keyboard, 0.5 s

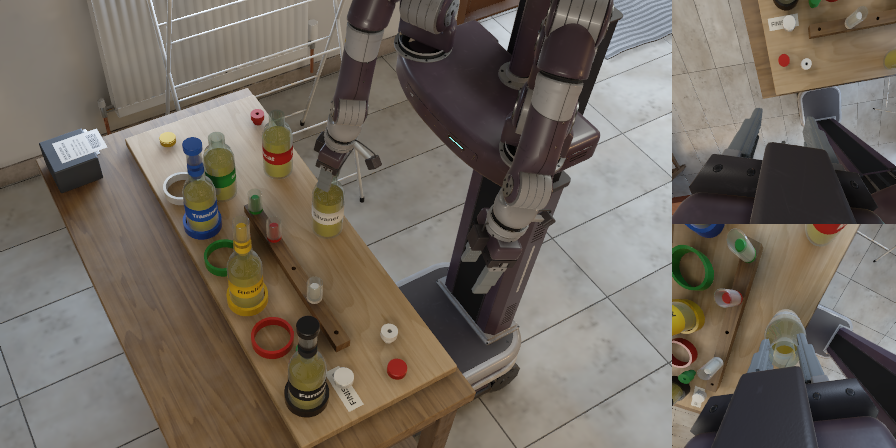R 31 1281 1192, -15 99 7, 43 0 90, 37. L 294 1143 843, -20 98 -3, -17 -1 99, 60. Base. Camera 1478, 3 77 64, 100 -4 0

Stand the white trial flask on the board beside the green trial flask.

R> a2 r80 w2 q7 x37
